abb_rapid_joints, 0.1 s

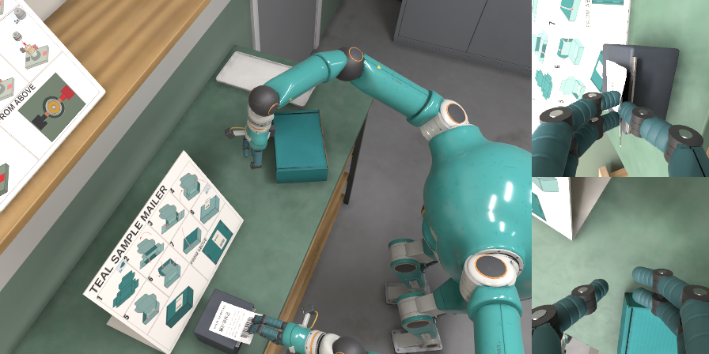R joints 147 54 -92 68 -73 93 -58, 640 -139 172, 18 -2 -98, 21 -98 5, 23, tips 0 -20 145, 12 20 147, -12 20 147. L joints 116 108 -89 119 -123 16 -134, 628 306 101, 83 -37 -42, -38 17 -91, 0, tips 0 7 144, 12 -7 146, -12 -6 147. Torso joints 304. Base. Camera 569 635 1199, 3 -57 -82, -100 1 -4
T_ROB_R: MoveAbsJ [146.7,53.6,-91.6,67.7,-72.9,93.2,-57.7], vmax, fine, tool0;
T_ROB_R: g_MoveTo 22.9;
T_ROB_R: Set_thumb [0.0,-20.4,145.3];
T_ROB_R: Set_index [11.5,19.5,146.8];
T_ROB_R: Set_middle [-11.5,19.6,146.6];
T_ROB_L: MoveAbsJ [116.0,107.7,-89.3,118.8,-122.6,16.3,-133.9], vmax, fine, tool0;
T_ROB_L: g_MoveTo 0.0;
T_ROB_L: Set_thumb [0.0,6.7,144.5];
T_ROB_L: Set_index [11.5,-7.0,146.0];
T_ROB_L: Set_middle [-11.5,-5.8,146.5];
Set_torso [303.6];
Set_base [0.0,0.0,0.0];

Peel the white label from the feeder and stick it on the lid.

T_ROB_R: Set_thumb [0.0,-20.7,145.4];
T_ROB_R: Set_index [11.5,19.4,147.0];
T_ROB_R: Set_middle [-11.5,19.3,147.0];
T_ROB_L: MoveAbsJ [118.5,109.2,-87.8,119.0,-111.8,18.8,-143.2], vmax, fine, tool0;
T_ROB_L: Set_thumb [0.0,0.3,141.5];
T_ROB_L: Set_index [11.5,-1.6,143.6];
T_ROB_L: Set_middle [-11.5,0.2,143.8];
Set_base [0.0,-0.1,0.0];
